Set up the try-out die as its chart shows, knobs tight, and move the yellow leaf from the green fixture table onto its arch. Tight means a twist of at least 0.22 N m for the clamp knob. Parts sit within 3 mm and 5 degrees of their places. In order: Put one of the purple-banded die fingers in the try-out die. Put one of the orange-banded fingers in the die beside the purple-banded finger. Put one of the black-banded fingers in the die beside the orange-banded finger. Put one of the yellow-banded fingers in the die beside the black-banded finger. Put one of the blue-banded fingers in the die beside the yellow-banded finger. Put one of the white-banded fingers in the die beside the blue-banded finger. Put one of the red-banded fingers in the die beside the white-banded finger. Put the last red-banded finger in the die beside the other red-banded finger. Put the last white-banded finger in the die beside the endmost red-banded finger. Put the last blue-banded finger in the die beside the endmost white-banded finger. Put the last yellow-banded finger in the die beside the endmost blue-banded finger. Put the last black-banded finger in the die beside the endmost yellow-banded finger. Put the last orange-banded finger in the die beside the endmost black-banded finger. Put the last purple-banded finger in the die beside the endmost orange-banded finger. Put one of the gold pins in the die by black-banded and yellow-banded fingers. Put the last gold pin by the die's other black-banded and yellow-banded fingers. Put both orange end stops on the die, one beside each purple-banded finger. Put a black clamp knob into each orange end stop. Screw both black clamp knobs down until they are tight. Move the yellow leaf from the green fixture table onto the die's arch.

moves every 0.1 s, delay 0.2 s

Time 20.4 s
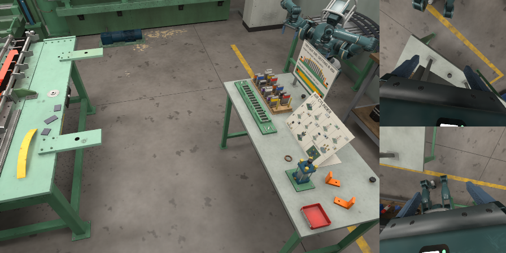C547 R707769761500600499439500579110e710729835 L751778697499600500560500420110e820737670

hold
B500498498
B499495494
B497489489
B495483483
B494478478
B493475473
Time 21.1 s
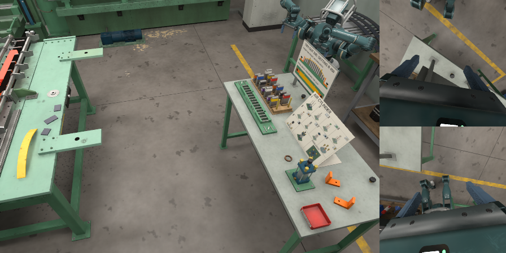C547 R705769767500600500441500581110e710729839 L748778701499600500558500419110e817737672

B491471469
B490468466
B490466464
B490465463
B489464463
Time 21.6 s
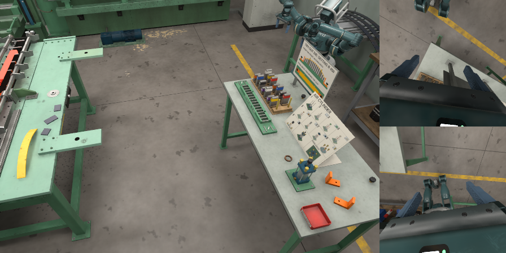C547 R698769794500600499450500587110e711729863 L733778724499600500549500413110e800737686

B489464463
B490466464
B491469467
B492472471
B493475474
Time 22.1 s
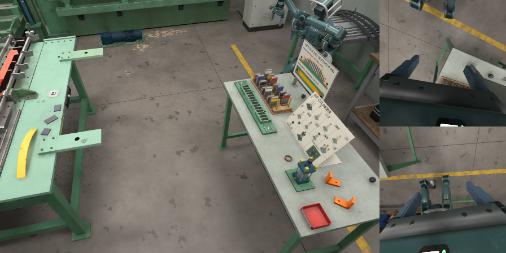C547 R694769828500600499463501593110e717729895 L719778754500600500536500407110e780737707

B494480478
B496485484
B497490490
hold
B501499500
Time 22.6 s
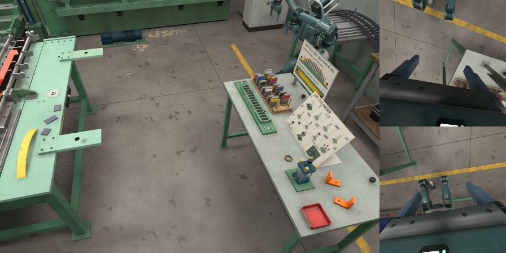C547 R694769848499600499471501596110e723729915 L713778772500600500528500404110e769737722

B505498502
B508495504
B511493506
B514491508
B518490510
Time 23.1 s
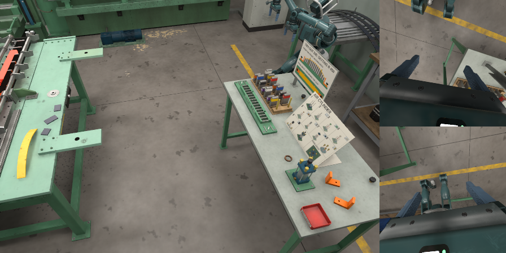C547 R692769849499600499470500595110e721729917 L711778773499600500529500404110e767737723

B522488512
B525486513
B527484515
B530482517
B534481519
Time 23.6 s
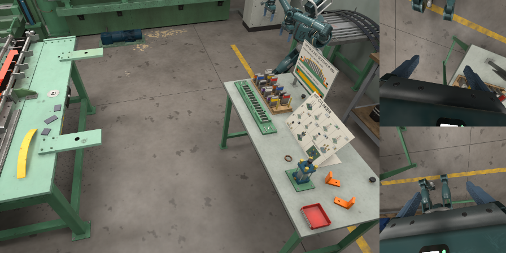C547 R678769847499600500466500594110e706729916 L701778772499600500533500406110e759737725

B537480520
B540478522
B543476524
B545475525
B548473526
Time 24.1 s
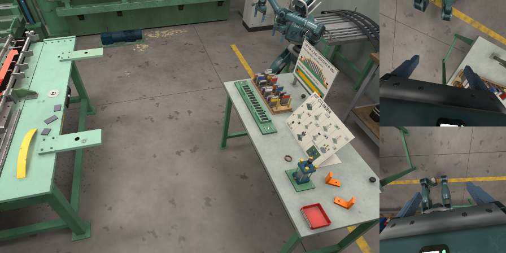C547 R656769842500600499459500591110e679729914 L684778770499600500540500408110e746737727

B550472528
B552471529
B555470530
B557469531
B558468532
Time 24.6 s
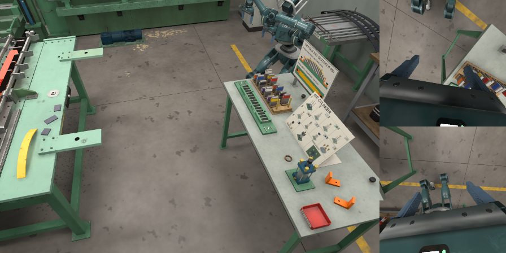C547 R625769834500600499450500586110e642729907 L661778764499600500549500413110e728737728

B559467533
B561467533
B563466534
B564465535
B565465536
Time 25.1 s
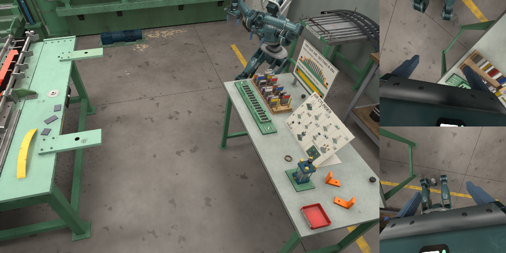C547 R590769819500600499439500579110e598729895 L634778755499600500560500420110e705737727

B566465536
B566464536
B567464537
B566464536
B566464536
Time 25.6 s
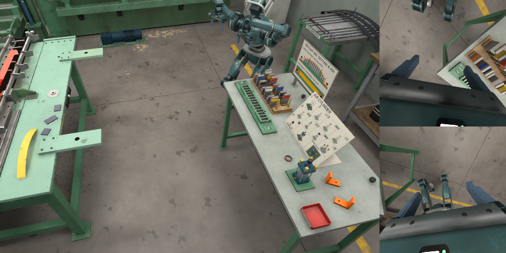C547 R554769798500600499429500570110e552729874 L606778740499600500570500429110e681737723

B566464536
B566464536
B566464536
B565465536
B564466535
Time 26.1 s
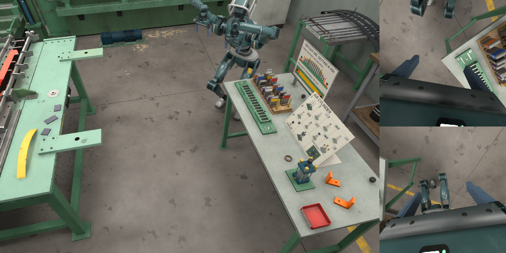C547 R520769772500600499420500560110e508729847 L580778722499600500579500439110e657737715

B563466535
B561466534
B560467533
B558468531
B556469531
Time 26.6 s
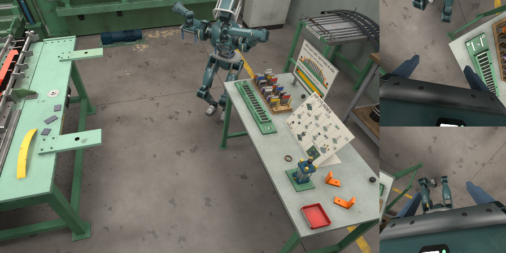C547 R492769743500600499413500549110e470729815 L558778701500600500587500450110e635737704

B554470530
B552472529
B550473527
B547474526
B545474525
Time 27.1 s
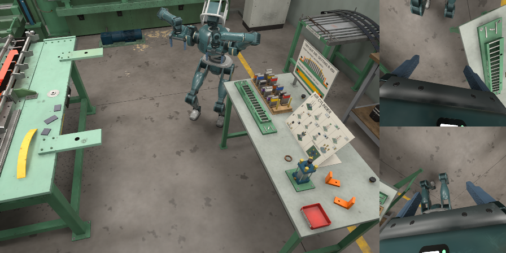C547 R471769715500600499408500538110e440729783 L542778681500600500592500461110e617737692

B543476524
B540478522
B537479520
B534481519
B531482517
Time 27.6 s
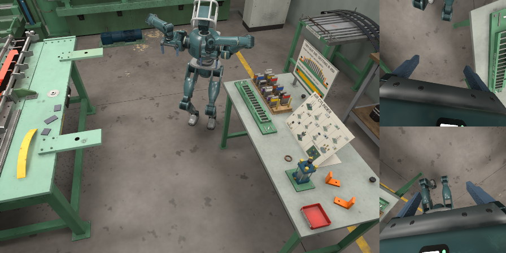C547 R457769691500600499405500530110e419729756 L530778664500600500595500469110e604737682

B528484516
B525486514
B521488512
B518490510
B514492508
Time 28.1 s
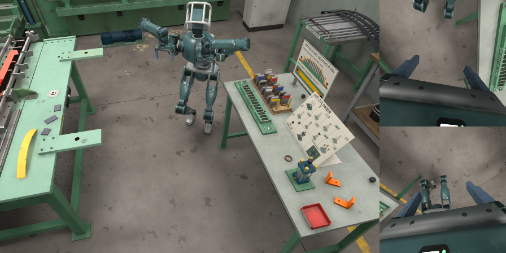C547 R449769674500600499403500524110e407729736 L523778652500600500597500475110e595737674

B511494506
B507495504
B504497502
hold
hold
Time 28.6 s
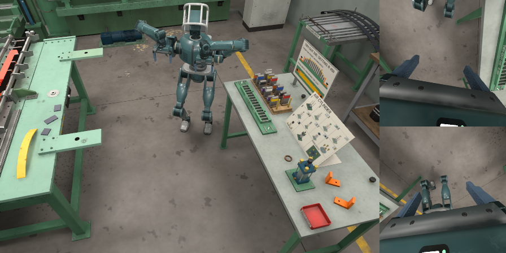C547 R446769668500600499402500522110e401729727 L521778647500600500597500477110e592737670

hold
B502499503
B505497507
B509495513
B512492518
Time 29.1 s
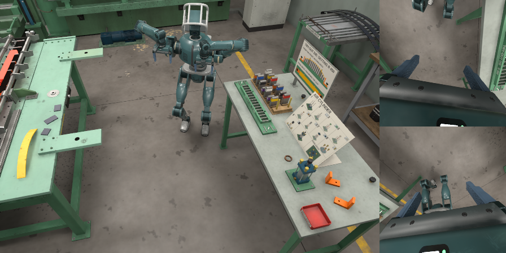C547 R446769667500600499402500521110e401729726 L521778647500600499597500478110e591737670

B515490524
B519489529
B523487534
B526485539
B529483544
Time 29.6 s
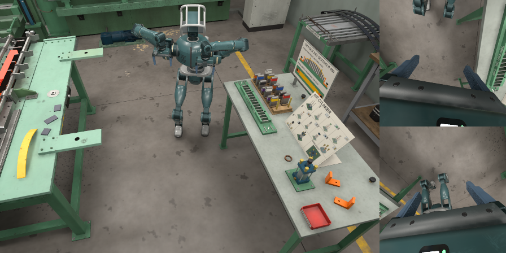C547 R447769655500600499401500513110e397729712 L523778641500600499599500486110e592737670

B532482549
B535480553
B538479557
B541478562
B543477565
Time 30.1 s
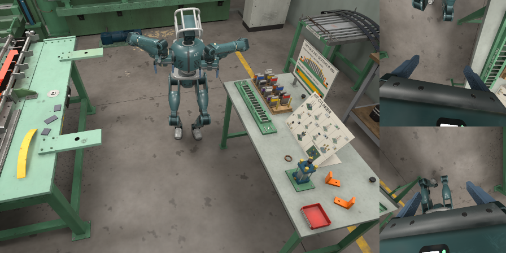C547 R452769630500600499400500495110e393729679 L530778630500600499600500504110e592737671

B545475568
B548474572
B551473576
B552472577
B553472579
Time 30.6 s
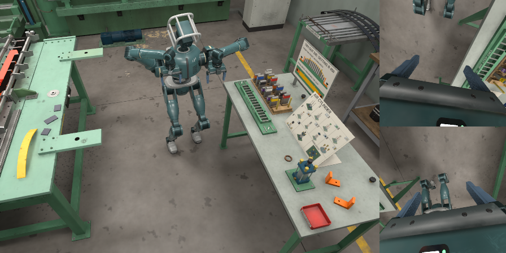C547 R467769597501600499405500469110e398729631 L543778617500600499595500530110e592737673

B554471581
B555471583
B556471584
B557470585
B558470586
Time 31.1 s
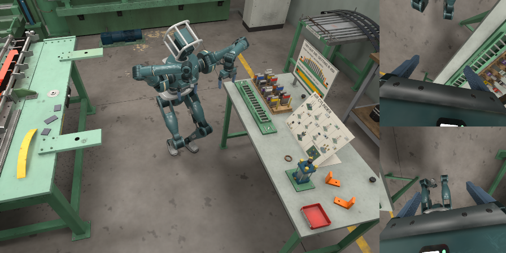C547 R496769565501600500419500442110e419729576 L562778607500600499582500558110e592737675

B558470585
B557470585
B556470585
B556471584
B556471583
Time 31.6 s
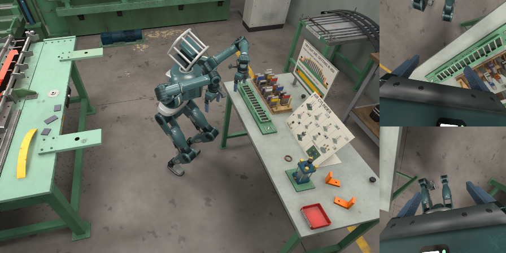C547 R535769542501600500442500419110e459729528 L584778603500600499559500581110e591737677

B554471580
B553472579
B551472578
B549474574
B547475571
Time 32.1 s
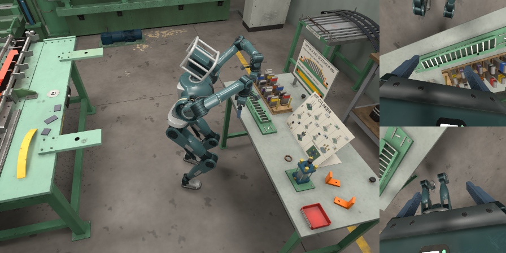C547 R578769533501600500470500405110e510729496 L606778605500600500531500595110e589737678

B546475568
B543476564
B540478560
B537479557
B534480553
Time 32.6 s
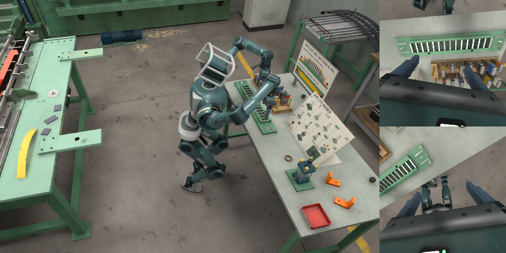C547 R614769535500600500495500400110e560729482 L623778613500600500506500600110e588737679

B531482548
B528484543
B525486538
B522487533
B518489528
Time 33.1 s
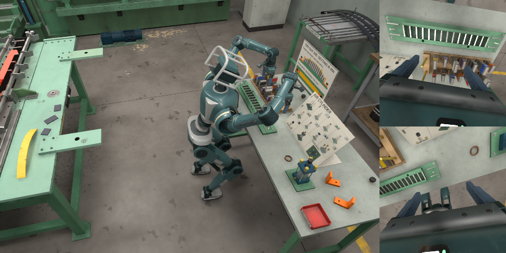C547 R639769543500600500514500401110e596729481 L633778621501600500487500599110e586737679

B515491523
B511493517
B508495511
B504498506
hold
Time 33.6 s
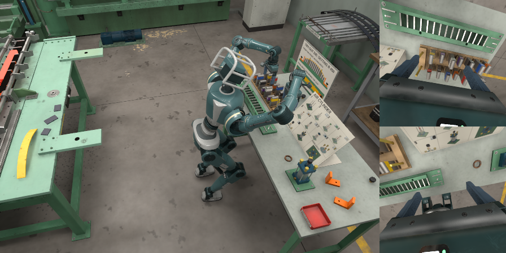C547 R651769548500600500522500403110e616729483 L637778625500600500479500598110e586737679

hold
hold
hold
hold
hold
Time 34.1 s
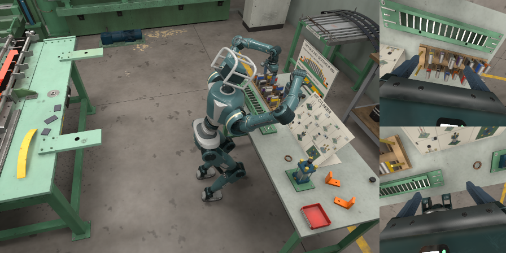C547 R651769549501600500523500403110e618729483 L637778626501600500478500598110e586737679

R499501497500500500460 L501504505500495500460
R498502495500500500460 L503508510500489500460
R498502494500500500460 L505511514500485500460
R498503493500500500460 L505513517500483500463
R497504488500500500463 L505514518500482500500
R495506484 L505514517500482500500
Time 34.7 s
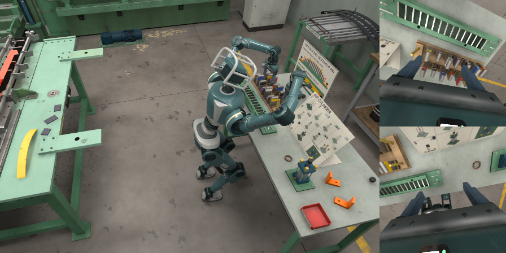C547 R651769547501600501523500403091e617730481 L639781629501600500465500594091e585739681

R494507482 L506513517500482500500e495503505
R494507482 L506513518500482500500e495502505
R493507480 L505513518500482500500
R493508479 L505514518500482500500
R493508479 L506515517501482500500
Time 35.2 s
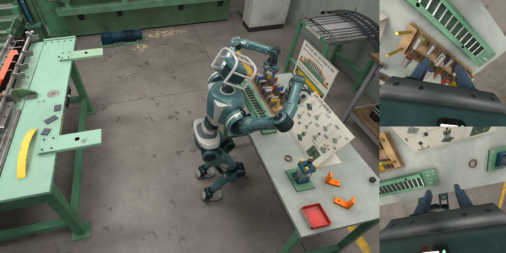C547 R648772539501600501523501403054e615734473 L642788639500600500435501576063e582741685

R493508479 L506515516501481500500
R493508478e496519482 L505515516500482500500
R493508478 L504516516500482500500
R493508478499500501500 L504517515500482500500
R493508479 L504518513500482500500e498504503
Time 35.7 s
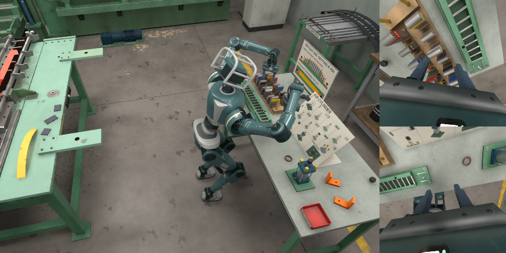C547 R644777527501600501523500403054e611742462 L645796648500600500413500549063e581745688

R494508480 L504519512500482500500e499503502
R494507481 L504519511501482500500
R494506482 L503520510501482500500e501510505
R494506483 L502521509500482500500e502515507
R496505487e497516492 L502522507500482500500
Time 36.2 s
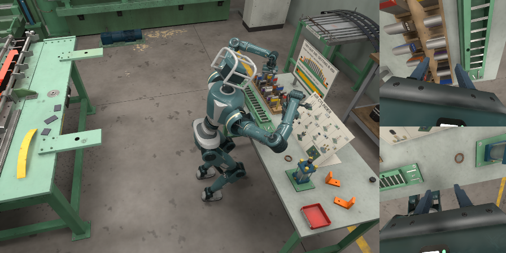C547 R641781516500600500523500403054e607752454 L647806655500600500401500517063e580748690

R497503492e500512495 L502521504500482499500
R498503493 L501519502500484499500
R498502494 L500516502500488500500e502509503
L500509501500493500500e502508503
R500500499
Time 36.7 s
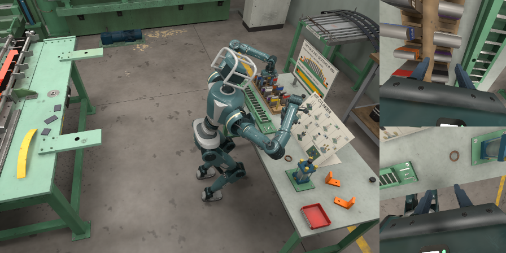C547 R639783509500600500523500403054e605760450 L648818659500600500401500483063e581753692

hold
hold
L500505500500501500500
L500510500
L500517499500501500500
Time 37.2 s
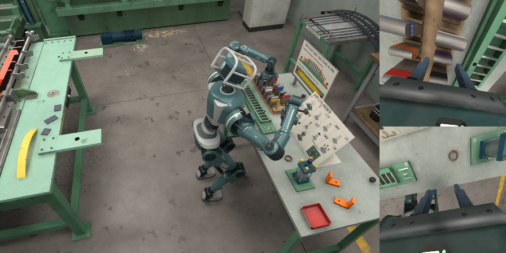C547 R638784508500600500523500403054e605761449 L648820659500600500403500477063e582755693

L500520499
L500518499
L500513499
L500507499
hold
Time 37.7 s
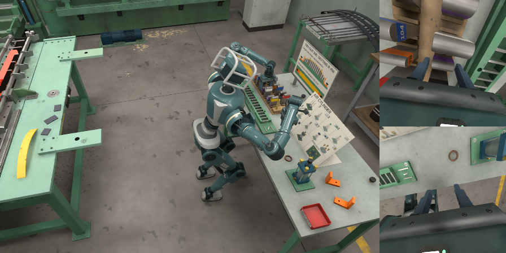C547 R639784508500600500523500403054e605761449 L648828659500600500402500479063e583758694

hold
L500499500501500500460
L500499500501500500460
L500500500500500500460
L500500500500500500460
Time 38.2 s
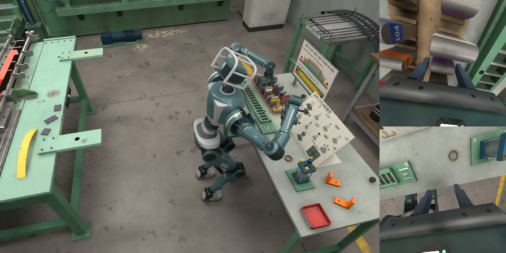C547 R638784508500600500523500403054e605761449 L648830658500600500402500478063e584759694

L500500500500500500490
L500500500500500500490
L500499500500500500490
L500494500
L500485500
L500471500
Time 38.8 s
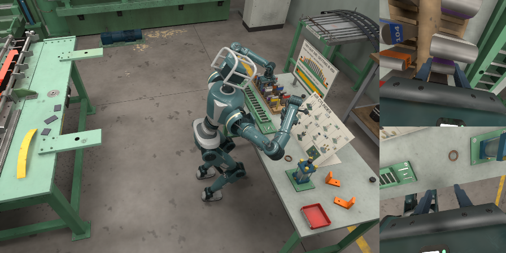C547 R639784508500600500523500403054e605761449 L648830658500600501402500479050e584758694

L498461501e491486498
L494460502e488486499
L489465502e485489502
L483472504e481494506
L477477506e477497508
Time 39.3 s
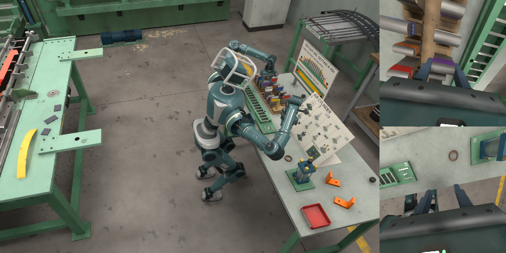C547 R639784508500600500523500403054e605761449 L646814659500600501402500479050e580754693

L472484508499500500500e473503511
L467490509e469508513
L460497510e464515515
L456502511e461522515
L458508511e463526513
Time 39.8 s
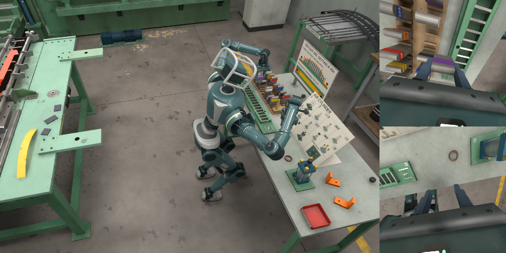C547 R639784508500600500523500403054e605761449 L632805663501600500402501479050e567754698

L464513509
L473519507
L481522505
L489520503
L495515501
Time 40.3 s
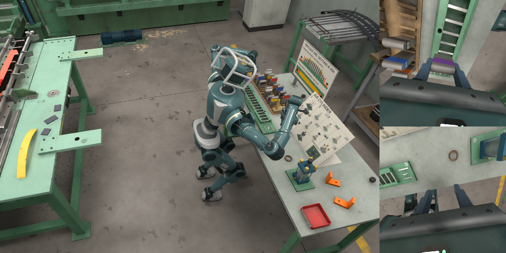C547 R638784508500600500523500403054e605761449 L613813668501600500402501478050e548768705

L498508500
hold
hold
hold
L501501501
L502504502501500500500
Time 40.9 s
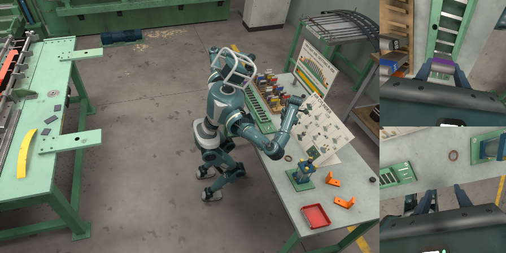C547 R639784508500600500523500403054e605761449 L610819669501600500402501478050e545773706

L501507502
L500508500
L500510500
L500511500
L500511500
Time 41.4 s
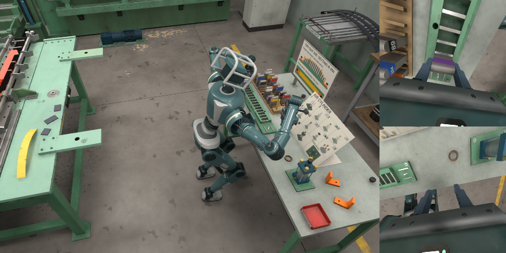C547 R639784508500600500523500403054e605761449 L611823670501600501402501478050e545774706

L500508500e500507501
L500504500
hold
hold
hold
